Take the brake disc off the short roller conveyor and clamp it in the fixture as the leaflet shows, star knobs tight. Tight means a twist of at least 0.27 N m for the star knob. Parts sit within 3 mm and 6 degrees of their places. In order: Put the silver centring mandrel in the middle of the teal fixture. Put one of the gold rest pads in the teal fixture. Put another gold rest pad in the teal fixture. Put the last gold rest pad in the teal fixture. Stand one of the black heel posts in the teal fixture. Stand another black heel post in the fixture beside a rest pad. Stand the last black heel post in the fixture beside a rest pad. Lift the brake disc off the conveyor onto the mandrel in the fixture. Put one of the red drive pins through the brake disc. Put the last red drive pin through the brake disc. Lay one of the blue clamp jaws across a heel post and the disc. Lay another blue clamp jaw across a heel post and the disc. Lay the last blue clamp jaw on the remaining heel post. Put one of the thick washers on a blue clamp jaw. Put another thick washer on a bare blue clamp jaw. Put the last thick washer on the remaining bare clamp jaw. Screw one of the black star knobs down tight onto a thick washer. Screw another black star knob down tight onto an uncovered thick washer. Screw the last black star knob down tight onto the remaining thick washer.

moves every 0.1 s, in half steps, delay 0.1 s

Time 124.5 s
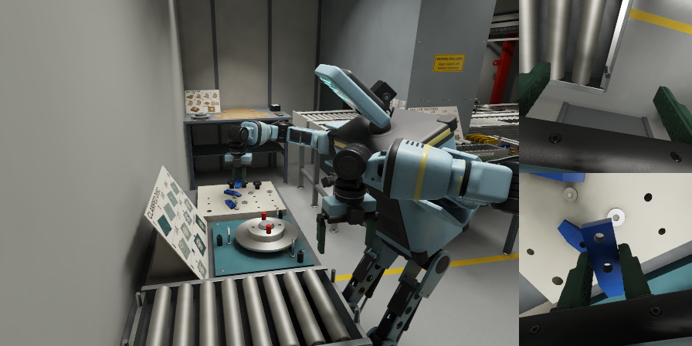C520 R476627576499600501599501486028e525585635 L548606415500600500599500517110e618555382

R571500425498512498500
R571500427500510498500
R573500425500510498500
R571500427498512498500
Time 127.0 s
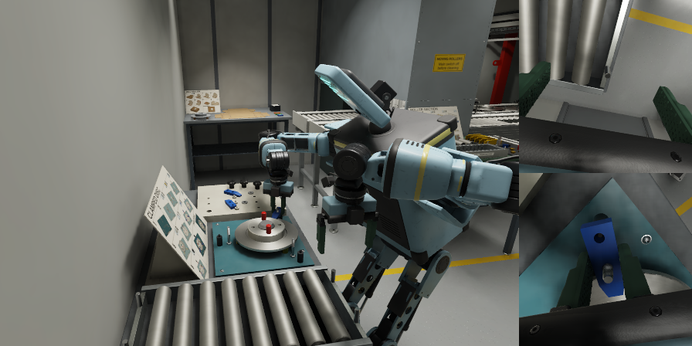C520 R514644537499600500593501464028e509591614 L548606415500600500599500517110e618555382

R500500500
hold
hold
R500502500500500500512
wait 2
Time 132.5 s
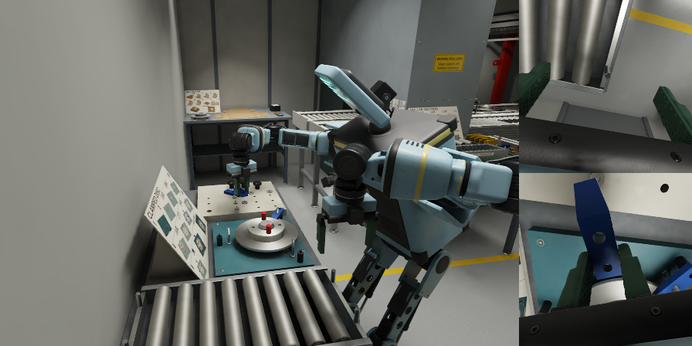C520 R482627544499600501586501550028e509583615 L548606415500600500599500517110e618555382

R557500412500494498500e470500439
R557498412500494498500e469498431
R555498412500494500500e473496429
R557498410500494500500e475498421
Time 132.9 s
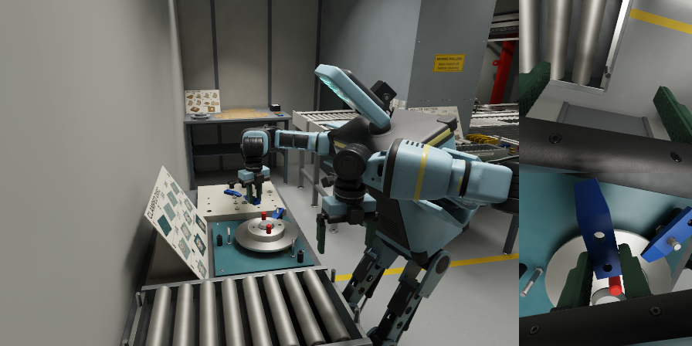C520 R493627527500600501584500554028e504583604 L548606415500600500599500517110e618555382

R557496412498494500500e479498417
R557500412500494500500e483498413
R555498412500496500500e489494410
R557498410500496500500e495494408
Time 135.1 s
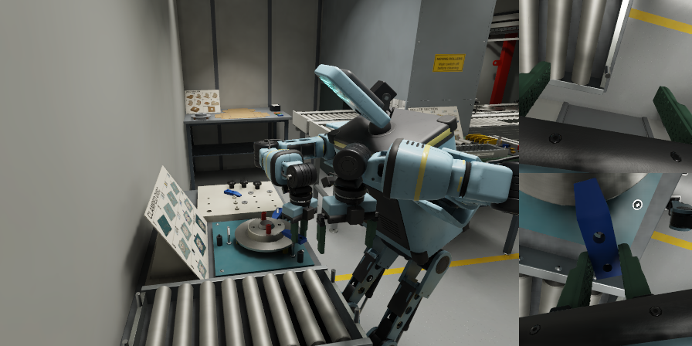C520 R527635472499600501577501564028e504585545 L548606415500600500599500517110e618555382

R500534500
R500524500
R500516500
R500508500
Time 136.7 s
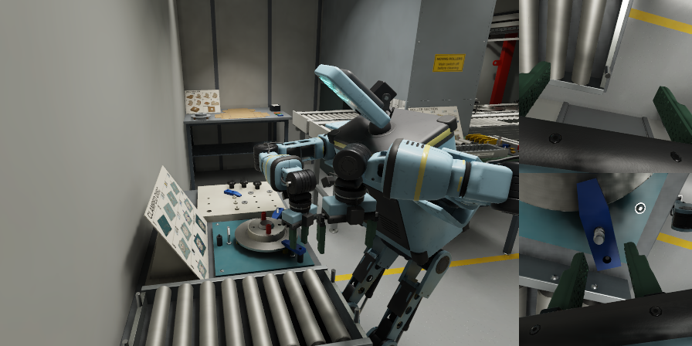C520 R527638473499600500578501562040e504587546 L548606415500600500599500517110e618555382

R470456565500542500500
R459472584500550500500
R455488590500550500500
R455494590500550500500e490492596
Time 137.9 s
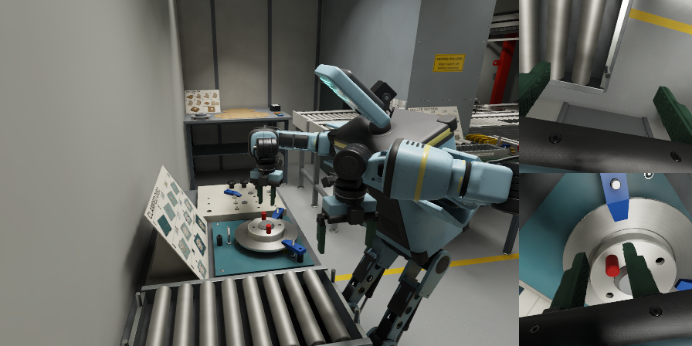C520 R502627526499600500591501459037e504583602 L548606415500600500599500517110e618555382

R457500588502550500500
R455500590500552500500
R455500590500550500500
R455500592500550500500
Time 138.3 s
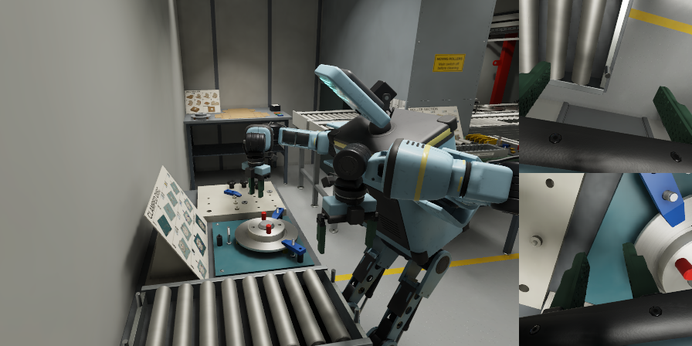C520 R492627546499600500569501427037e512583619 L548606415500600500599500517110e618555382

R455500590500552500500
R457500588500552500500
R457500588502550502500
R455502590502550502500
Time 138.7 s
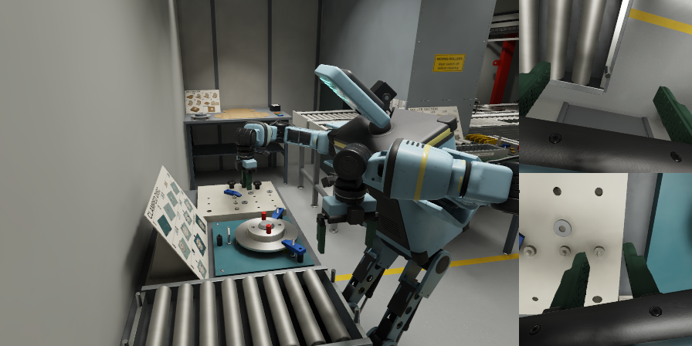C520 R482627566499600500535500406037e522584631 L548606415500600500599500517110e618555382

R455502590500550500500
R455506588500550500500
R457514588500550500500
R459526584500550500500e517496515
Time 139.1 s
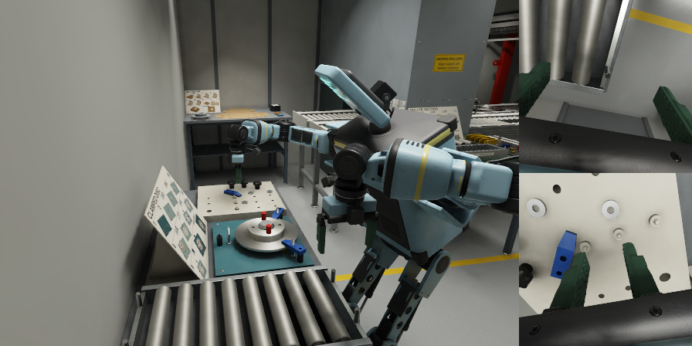C520 R472627586499600500496500400037e528584638 L548606415500600500599500517110e618555382

R463538575502550502500
R470548559502546502500
R481556537500538500500
R491550518500528502500
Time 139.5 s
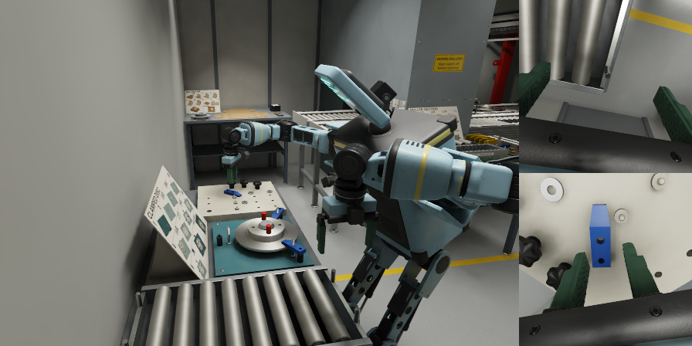C520 R464636603500600500459500409037e531585640 L548606415500600500599500517110e618555382

R496536508500518502500
R500522502500510500500
hold
hold
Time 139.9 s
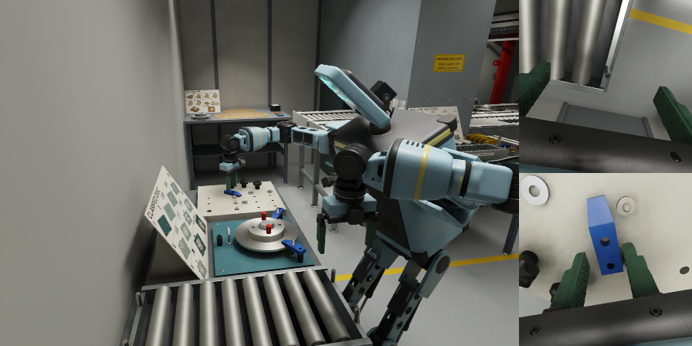C520 R463644605499600500446500416037e532586641 L548606415500600500599500517110e618555382

hold
hold
R498514500500502500500
R498528498
R500528498
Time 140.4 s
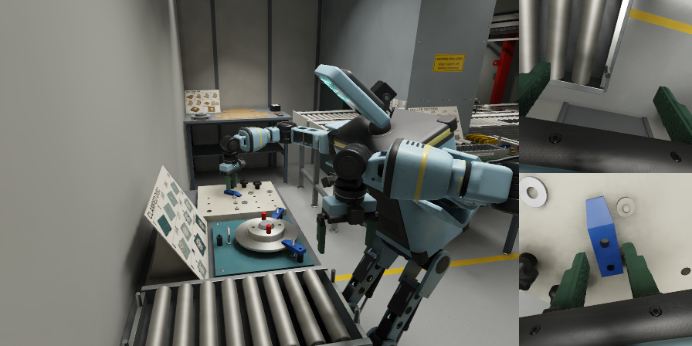C520 R463645605499600500445500417037e532587640 L548606415500600500599500517110e618555382

R500520500
R500514500
R500510500
hold
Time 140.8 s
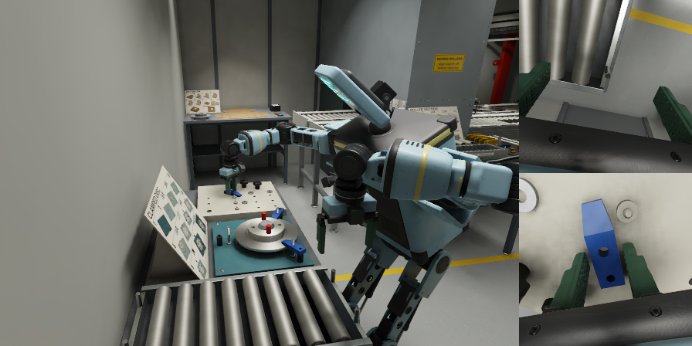C520 R463650605499600500445500417037e531588640 L548606415500600500599500517110e618555382

hold
R500500498500500500477
hold
R500500500
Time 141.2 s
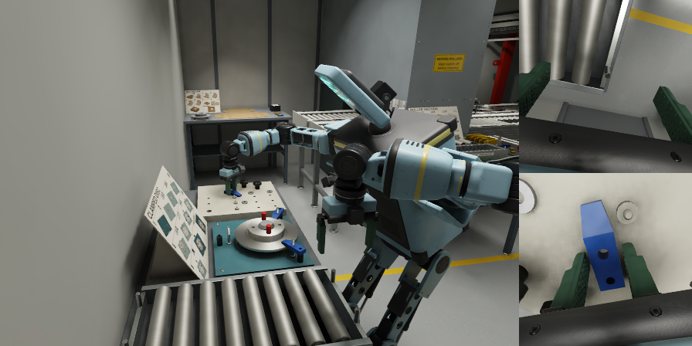C520 R463651605500600500445500417029e531588640 L548606415500600500599500517110e618555382

hold
R500498500
R500482500
R500464498500498500500
R502444492500492500500
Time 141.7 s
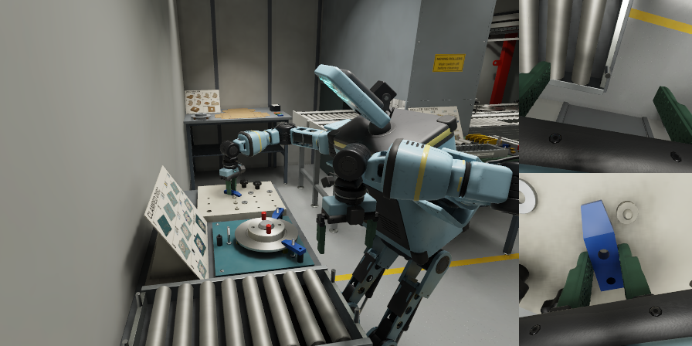C520 R463648605500600500445500417028e531587640 L548606415500600500599500517110e618555382

R501430480500488500500
R500428458500486500500
R502434436500482500500
R503450422500482500500
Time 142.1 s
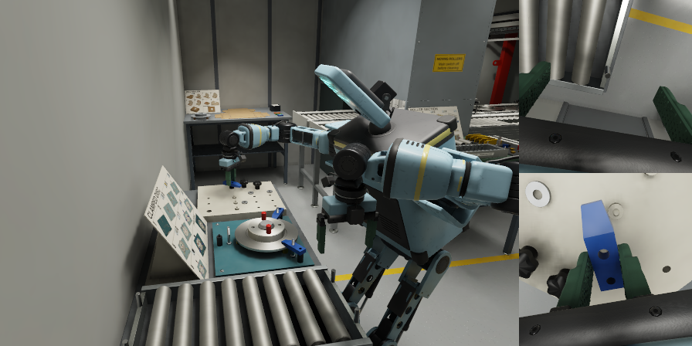C520 R463636600499600500452500412028e530585639 L548606415500600500599500517110e618555382

R505466410500484500500e461486463
R504482404500482500500
R504488402500482500500
R504496402500482498500
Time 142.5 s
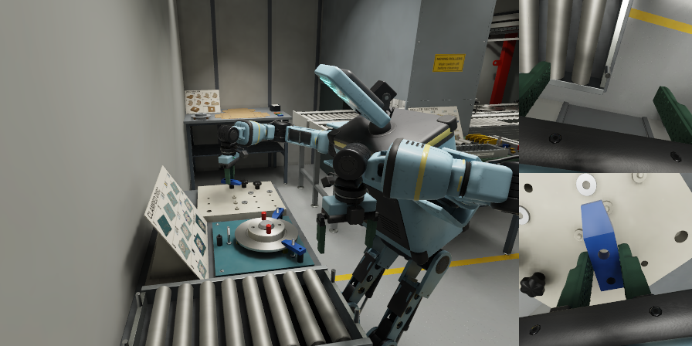C520 R464627578499600500466500406028e519583629 L548606415500600500599500517110e618555382

R504498402500482500500
R504498402500484500500
R504498402498482500500e460494435
R504498402498482500500e466492437
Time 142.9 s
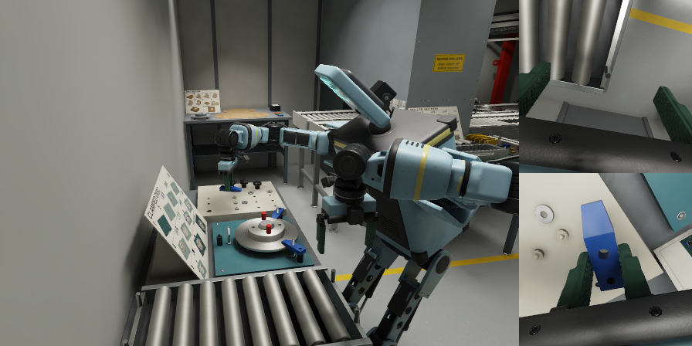C520 R465627556500600501479501402028e509583615 L548606415500600500599500517110e618555382

R504498404500482500500e467494431
R504498402500482500500
R502500402500484500500
R504500402500482502500
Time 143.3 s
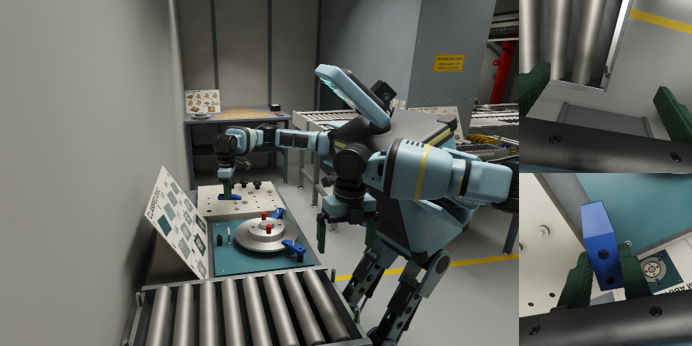C520 R466627537500600501491501400028e504582603 L548606415500600500599500517110e618555382

R504498402498482502500
R504500404498484500500e487494418
R504502404500482500500e491492412
R505504414500484500500e495496418
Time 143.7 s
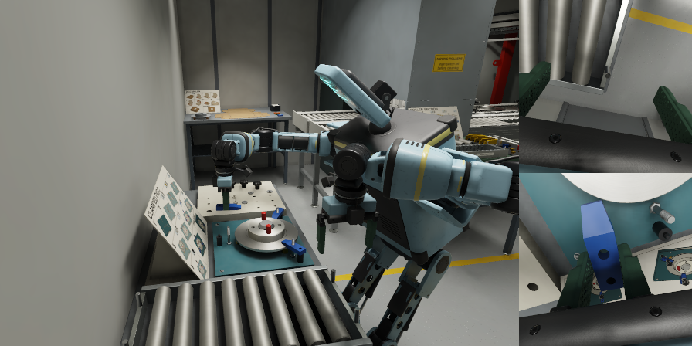C520 R466627512499600500506500400028e499582579 L548606415500600500599500517110e618555382

R503508428500488500500
R502510450500490502500
R501516472500494502500
R500514490498498500500
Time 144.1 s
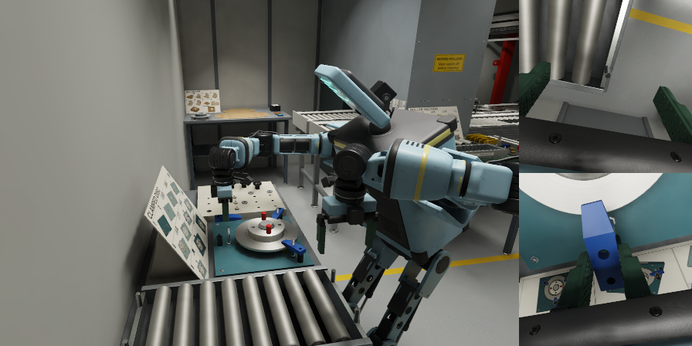C520 R467629499499600501515501401028e499582568 L548606415500600500599500517110e618555382

R500510498
R500504500
hold
hold
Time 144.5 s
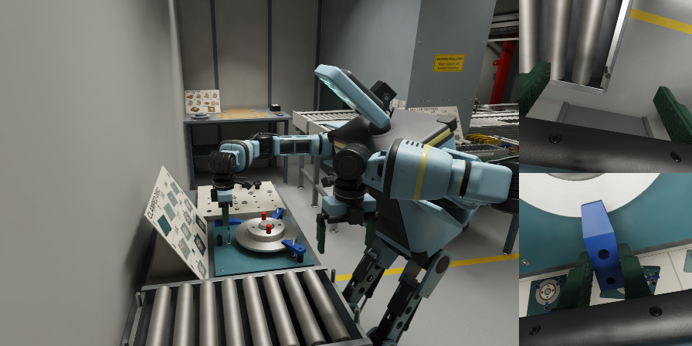C520 R467632497499600500516500401028e499584567 L548606415500600500599500517110e618555382

R502512500500498500500
R502528502
R502538502
R502540500
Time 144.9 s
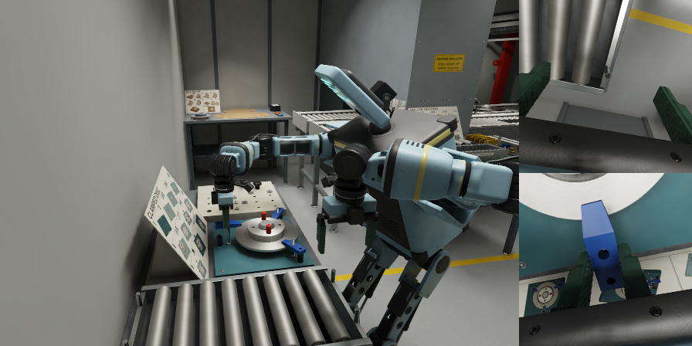C520 R467635497499600500516500401028e499585568 L548606415500600500599500517110e618555382

R500534500
R500526500
R500514500
R500508500
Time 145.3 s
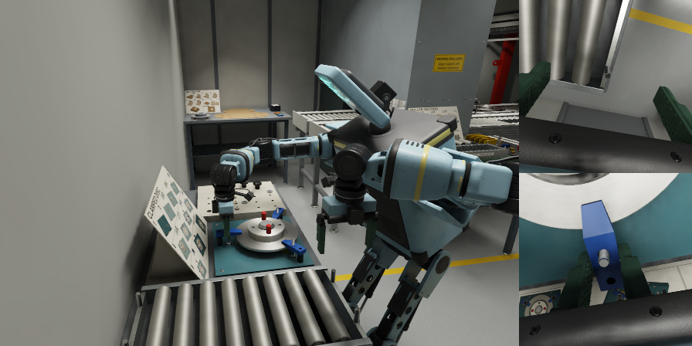C520 R467643497499600500516500401028e499590568 L548606415500600500599500517110e618555382

hold
hold
R500504500500500500512
hold
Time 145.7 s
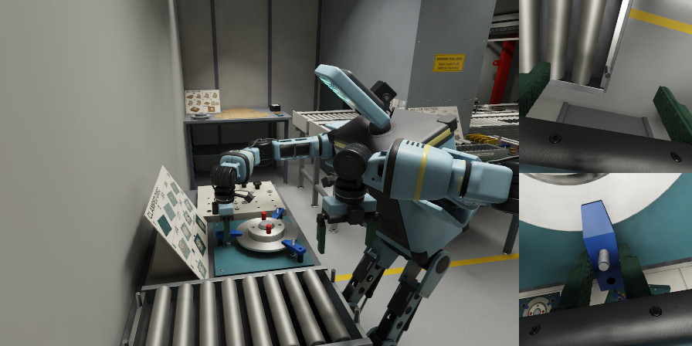C520 R467644497499600500516500401028e499590568 L548606415500600500599500517110e618555382

hold
R500500500
R500496500
R500478500
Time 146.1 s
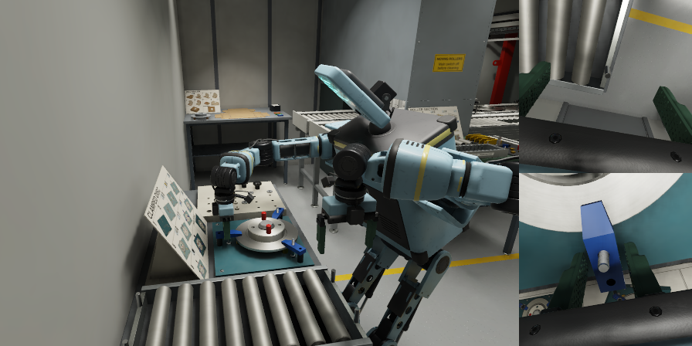C520 R467644497499600500516500401040e499590568 L548606415500600500599500517110e618555382

R500460502e498474502
R503444514500496500503
R505440532502492500500
R508454562500486500500
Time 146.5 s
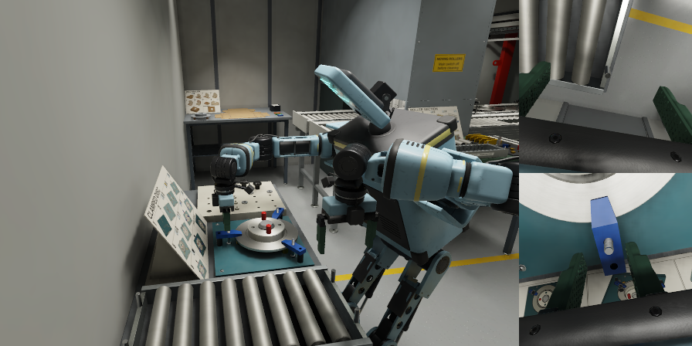C520 R467634500499600500518500402043e499586569 L548606415500600500599500517110e618555382

R513476588500480498500
R514488600500478498500
R514494600500478500500e516496597
R516498599502478500500e522496593
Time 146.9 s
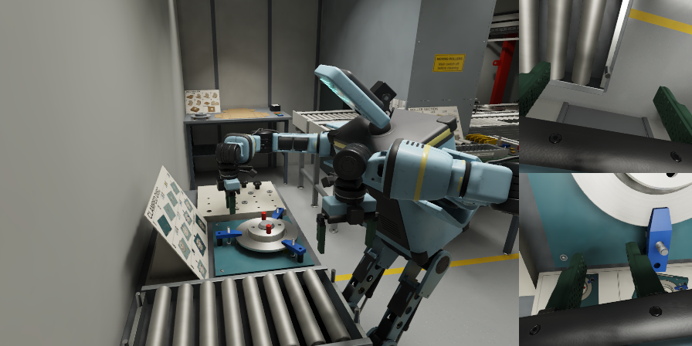C520 R470629519499600500533500406043e500584587 L548606415500600500599500517110e618555382

R516500599502478498500e528500593
R516502599500478498500e533502591
R514500602500478498500
R514500602500478498500
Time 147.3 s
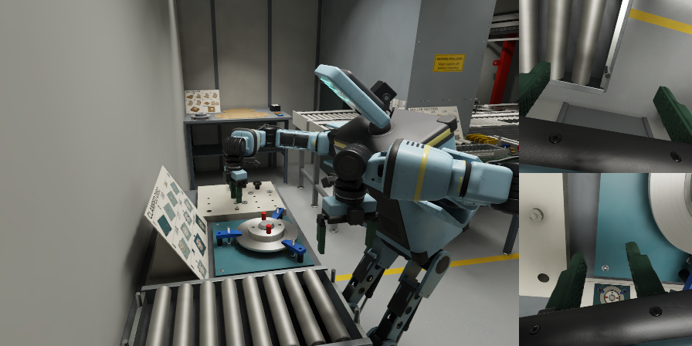C520 R474629544499600500550500414043e508583612 L548606415500600500599500517110e618555382

R516504601502480500500
R516508599502480500500
R514516598500478498500
R513530592500478500500
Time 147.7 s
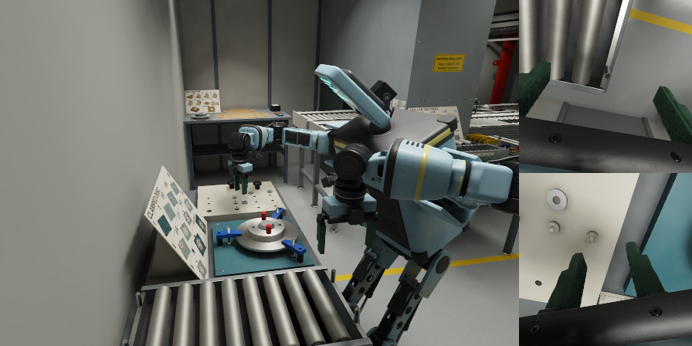C520 R477631564499600500562501422043e517584626 L548606415500600500599500517110e618555382

R511542582500480500500
R508552560502482500500
R505554536502486500500
R503546516500490500500
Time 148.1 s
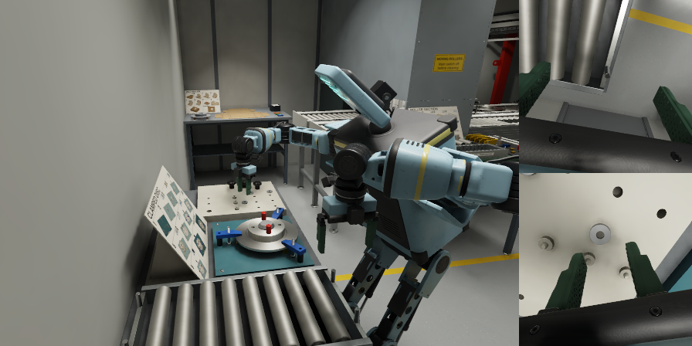C520 R479640579499600501573501432043e528586638 L548606415500600500599500517110e618555382

R500532506500494500500
R500516502500496500500
hold
hold
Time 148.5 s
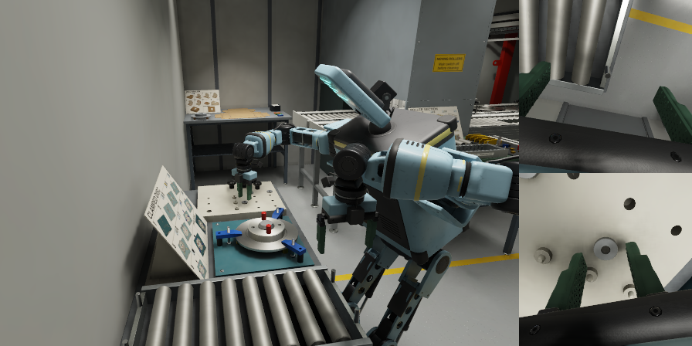C520 R480646581499600500576501436043e530588639 L548606415500600500599500517110e618555382

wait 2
R500512498500502500500
R498524498
R498524500
R500518500
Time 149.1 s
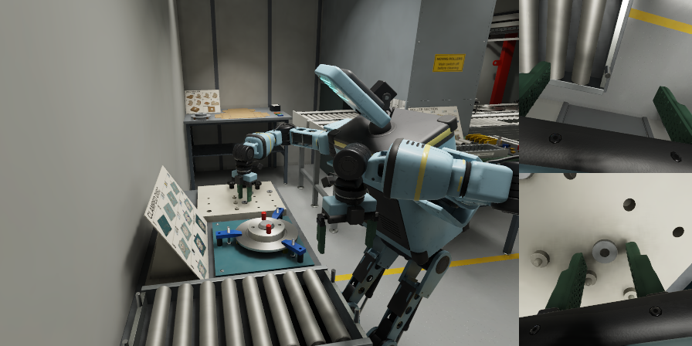C520 R479649580499600500576501435043e529588639 L548606415500600500599500517110e618555382

R500512500
R500508500
hold
hold
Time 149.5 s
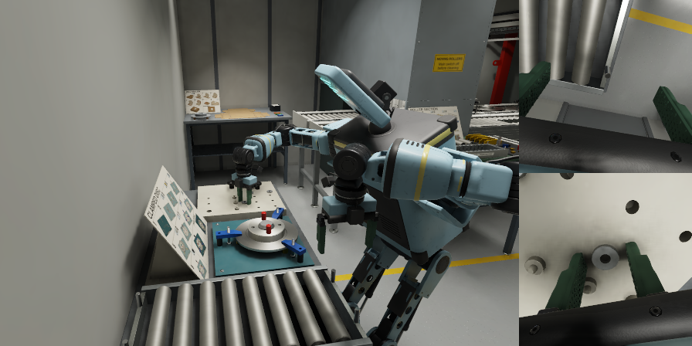C520 R479652580499600500576501435043e529589639 L548606415500600500599500517110e618555382

R500502500500500500471
hold
hold
hold
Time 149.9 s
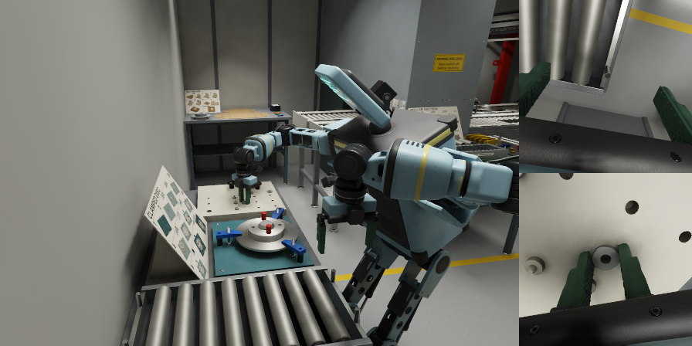C520 R479652580499600500576501435028e529589639 L548606415500600500599500517110e618555382

R500498500
R500484500500502500500
R498464500500504500500
R498444496500508500500
R500430488500514500500e492480494
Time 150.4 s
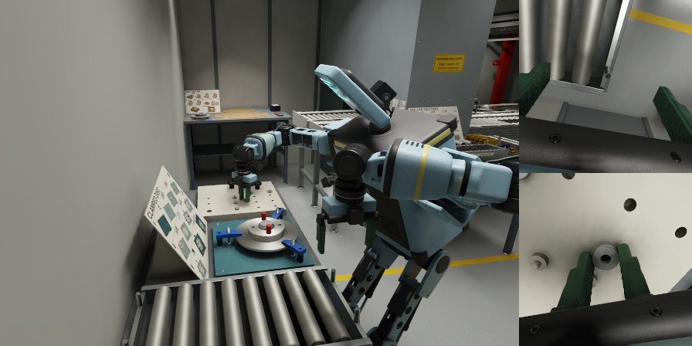C520 R479648580499600500575501434027e530588639 L548606415500600500599500517110e618555382

R497420470500516500500
R494420454500518500500
R492432434502520498500
R489448420500520498500
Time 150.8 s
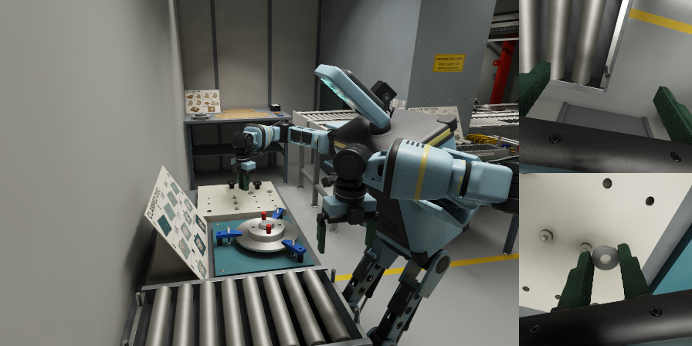C520 R479629573499600500565501424027e522584632 L548606415500600500599500517110e618555382

R489466408500520500500
R488480404500520500500
R488492402500520500500e451488426
R488498400500520502500
